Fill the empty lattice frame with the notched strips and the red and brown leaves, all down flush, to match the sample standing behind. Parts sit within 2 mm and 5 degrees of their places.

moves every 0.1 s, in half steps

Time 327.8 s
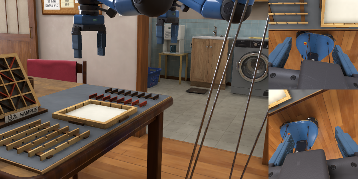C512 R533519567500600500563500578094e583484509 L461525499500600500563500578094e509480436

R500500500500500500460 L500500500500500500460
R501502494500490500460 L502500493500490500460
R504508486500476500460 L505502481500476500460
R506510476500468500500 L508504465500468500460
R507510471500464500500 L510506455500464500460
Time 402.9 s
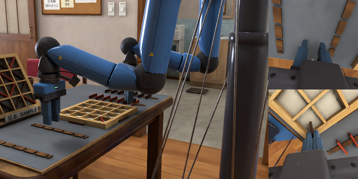C512 R492580557500600501447499585004e571536556 L433576479500600500547500588026e509535463

R442502407498524501500
R443506406498524501500
R445510409498522501500
R457512430498520501500
R471510456498518501500
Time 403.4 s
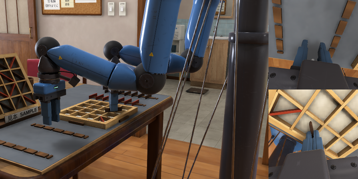C512 R478582533500600501467499594004e555534552 L433576479500600500547500588026e509535463

R486506478
hold
hold
hold
R498502501
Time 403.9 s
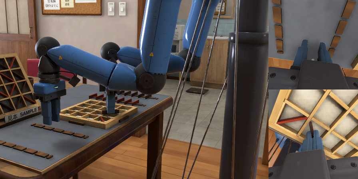C512 R476583530500600500471500596004e553534551 L433576479500600500547500588026e509535463

R498504501
R498506501
R500510500
R501516502
R501518502
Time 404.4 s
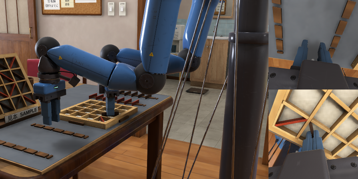C512 R476586530500600500471500596004e553534551 L433576479500600500547500588026e509535463

R500516500
R500512500
R500508500
hold
hold
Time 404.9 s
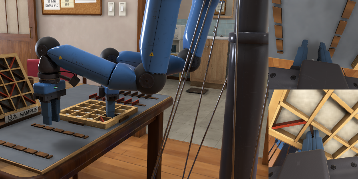C512 R476588530500600500471500596004e553534551 L433576479500600500547500588026e509535463

R500502500500500500514
R500502500500500500510
hold
hold
hold
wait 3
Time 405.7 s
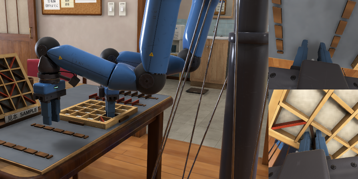C512 R476589530500600500471500596014e553534551 L433576479500600500547500588026e509535463

R500482500
R502464504500500500513
R513462523500492500500
R524470548500482500500
R536482574500478500500
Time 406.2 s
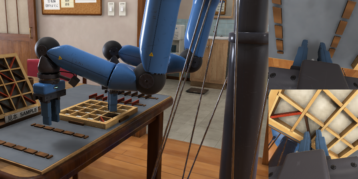C512 R478581536500600500464500593014e556534553 L433576479500600500547500588026e509535463

R543494590500478500500
R545500598502476499500
R546500600502476499500
R548500599502476499500
R547500597502478499500
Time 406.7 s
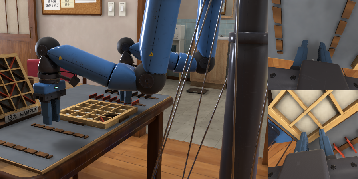C512 R491580562500600500444500583027e570536556 L433576479500600500547500588026e509535463

R545500598502478499500
R546500600502476499500
R546500600502476499500
R546502600503476501500
R546502600503478501500
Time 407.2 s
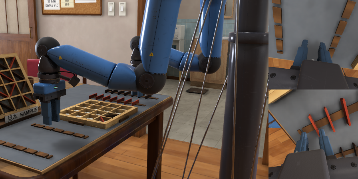C512 R503580587500600499429500570027e574535554 L433576479500600500547500588026e509535463

R546502600502478499500
R546506600502476499500
R544512597502476499500
R534514575502480499500
R521510550502484499500
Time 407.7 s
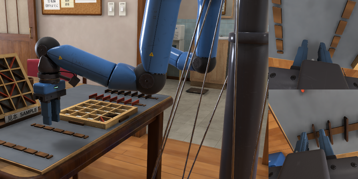C512 R516583615499600499414500551027e569536557 L433576479500600500547500588026e509535463

R512506525502490499500
hold
hold
hold
R497518499
